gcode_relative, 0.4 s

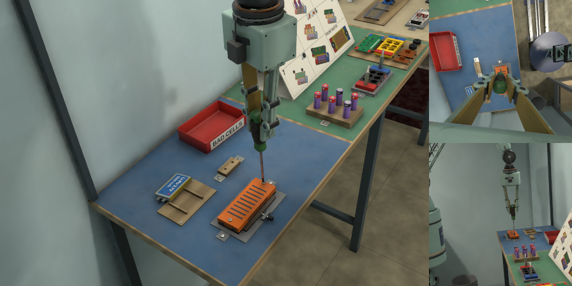R 610 -20 199, 0 0 -100, -95 30 0, 31. Base. Camera 186 601 771, 52 -58 -63, -78 -61 -8

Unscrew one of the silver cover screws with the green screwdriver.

G91 G1 X-1.2 Y1.2 Z-4.0 A-0.3 B-0.2 C27.9 S0.0
